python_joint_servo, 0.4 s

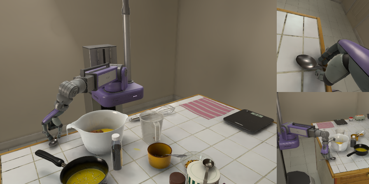R joints 50 96 57 -23 -78 78, 406 -501 20, 27 4 -96, -51 -84 -17, 23, tips 15 28 122, 23 67 123, 6 66 123, -8 31 78, -18 32 70. Torso joints 587. Camera 1303 -621 537, -78 52 -35, 55 83 -1
arm.servo_j([0.864, 1.668, 0.057, -0.401, -1.354, 1.365])
arm.gripper.move(0.023)
arm.move_thumb(0.015, 0.028, 0.122)
arm.move_index(0.023, 0.067, 0.123)
arm.move_middle(0.006, 0.066, 0.123)
arm.move_ring(-0.008, 0.031, 0.078)
arm.move_little(-0.018, 0.032, 0.070)
torso.move(0.587)

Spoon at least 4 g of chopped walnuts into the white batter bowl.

arm.servo_j([0.873, 1.695, 0.057, -0.391, -1.375, 1.342])
arm.move_middle(0.006, 0.068, 0.123)
